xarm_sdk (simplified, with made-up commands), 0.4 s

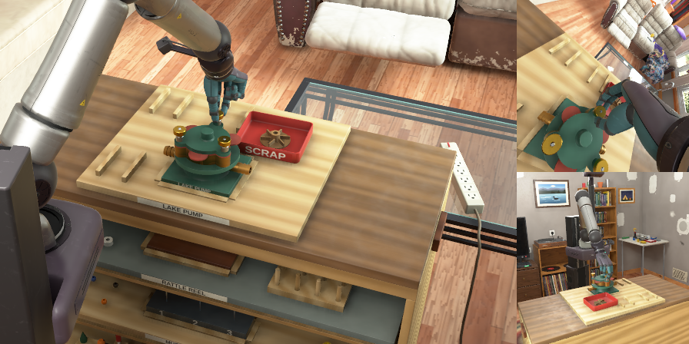R 564 -246 133, -10 2 -99, 98 -19 -10, 19, tips 13 29 124, 24 63 126, 6 63 125, -10 41 57, -21 40 52. Camera -941 -431 1107, 80 5 -60, 9 -100 3
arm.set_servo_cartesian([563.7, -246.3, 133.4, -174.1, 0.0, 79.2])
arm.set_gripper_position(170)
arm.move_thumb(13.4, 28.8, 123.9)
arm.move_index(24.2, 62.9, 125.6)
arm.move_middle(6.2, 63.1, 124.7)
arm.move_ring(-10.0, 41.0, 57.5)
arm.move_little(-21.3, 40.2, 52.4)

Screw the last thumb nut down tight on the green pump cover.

arm.set_servo_cartesian([564.0, -245.3, 134.7, -174.6, 0.2, 69.7])
arm.set_gripper_position(40)
arm.move_thumb(18.4, 43.8, 118.9)
arm.move_index(22.7, 54.7, 123.3)
arm.move_middle(6.0, 57.6, 122.8)
arm.move_ring(-10.4, 41.4, 56.6)
arm.move_little(-20.8, 40.3, 52.1)
